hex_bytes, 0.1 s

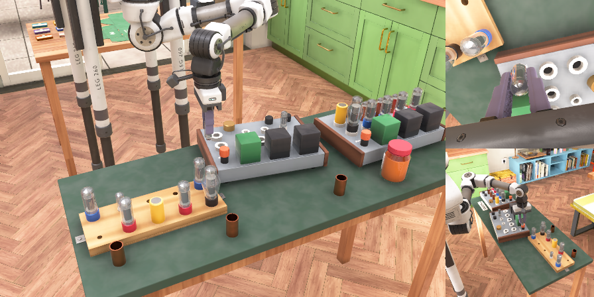R -45 568 986, -1 100 0, -26 0 97, 19. Base. Camera 729, -1 54 84, 100 1 0

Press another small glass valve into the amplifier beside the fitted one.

6F188A804800800800FF8800800800
